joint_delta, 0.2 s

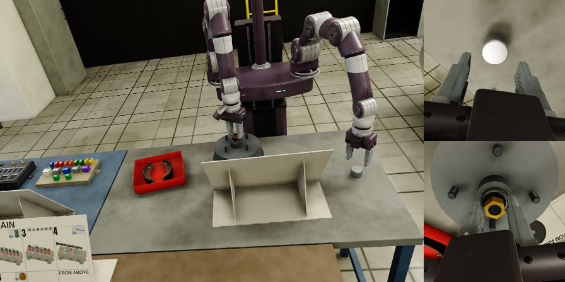R joints -10 11 34 119 -1 15 -138, 329 -140 1021, 0 0 -100, 52 86 0, 33. L joints 19 40 32 81 1 27 -64, 458 322 939, 0 -1 -100, -70 -71 0, 60. Torso joints 832. Base. Camera 1498 -62 1773, -83 -13 -55, -6 99 -15

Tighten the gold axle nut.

R500499501501501499495500 B500500500
